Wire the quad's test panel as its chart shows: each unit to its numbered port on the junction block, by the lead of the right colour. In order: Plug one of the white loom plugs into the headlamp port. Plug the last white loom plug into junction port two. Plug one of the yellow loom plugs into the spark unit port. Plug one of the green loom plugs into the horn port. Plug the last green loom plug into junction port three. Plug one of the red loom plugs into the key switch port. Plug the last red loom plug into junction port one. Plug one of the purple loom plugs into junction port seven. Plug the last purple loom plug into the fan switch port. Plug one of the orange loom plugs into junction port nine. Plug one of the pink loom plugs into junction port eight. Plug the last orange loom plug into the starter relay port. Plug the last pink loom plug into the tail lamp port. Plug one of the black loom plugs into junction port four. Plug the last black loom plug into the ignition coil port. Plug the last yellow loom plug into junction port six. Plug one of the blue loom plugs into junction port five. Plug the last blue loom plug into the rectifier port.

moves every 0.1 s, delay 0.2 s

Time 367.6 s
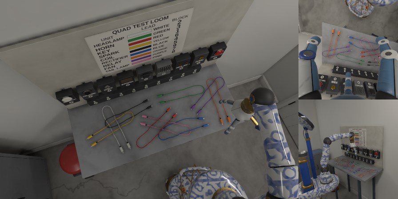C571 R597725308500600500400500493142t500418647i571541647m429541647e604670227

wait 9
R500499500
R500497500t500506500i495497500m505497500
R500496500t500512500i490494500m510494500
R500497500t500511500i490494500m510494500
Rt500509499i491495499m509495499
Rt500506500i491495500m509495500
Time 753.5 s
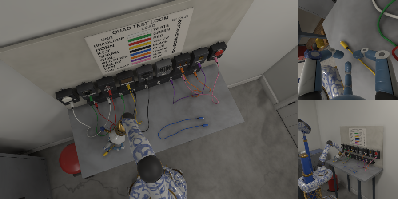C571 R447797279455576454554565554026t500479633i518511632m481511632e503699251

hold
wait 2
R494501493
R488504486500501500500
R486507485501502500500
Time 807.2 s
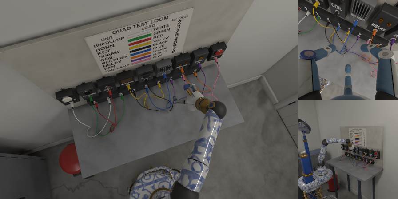C571 R543737337463578551592522533070t500457645i538522645m462521645e532687231

hold
hold
hold
hold
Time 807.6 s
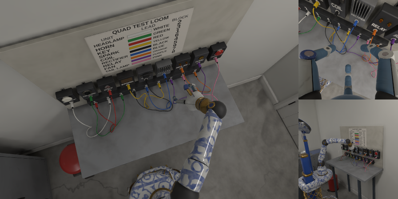C571 R543737337463578551592522533070t500457645i538522645m462521645e532687231

hold
hold
hold
hold
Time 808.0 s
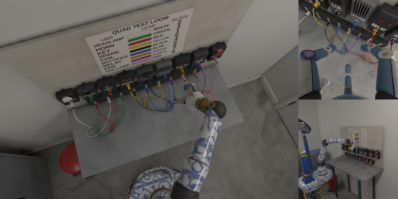C571 R543737337463578551592522533070t500457645i538522645m462521645e532687231

done
